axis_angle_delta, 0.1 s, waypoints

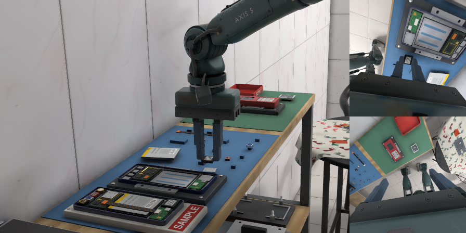R 416 30 282, 0 0 -100, 0 -100 0, 110. L 305 532 44, 0 0 -100, 93 36 0, 21. Camera -260 1240 382, 65 -71 -28, -75 -66 -4

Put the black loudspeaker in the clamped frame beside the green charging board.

right position: 0.0 0.0 0.0
left position: -2.1 3.6 -0.4; rotation: 0.08 0.10 -0.99 4.0; gripper: 1.9
